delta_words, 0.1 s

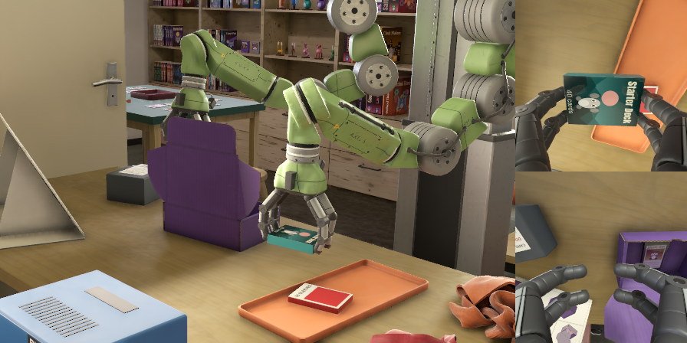R -174 351 1665, -12 98 -17, 82 0 -57, 30, tips 18 -23 130, 18 23 130, -18 23 131, -18 -23 130. L 81 419 1204, -4 100 2, 86 5 -51, 91, tips 18 56 147, 18 -51 147, -18 -51 147, -18 56 146. Base. Camera 1283, 1 24 97, 100 -2 0

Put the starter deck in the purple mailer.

R right 0i500500500m500500500r500499500 L right 5 up 2 away 55 tipaway 0 close 14t500487500i500519500m500520500r500479501 B500500500
